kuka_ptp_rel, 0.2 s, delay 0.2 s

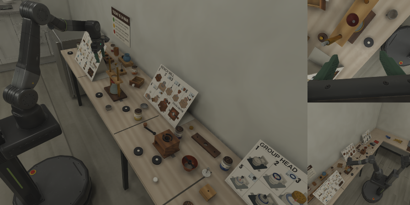R joints -23 38 68 -8 72 80, 620 134 313, 7 -10 -99, -82 -57 0, 84. Torso joints 530. Base. Camera 3 -1037 982, 55 54 -64, 73 -68 7

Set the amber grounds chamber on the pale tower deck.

PTP_REL {A1 0.07, A2 0.12, A3 -3.17, A4 0.15, A5 1.98, A6 -6.12}
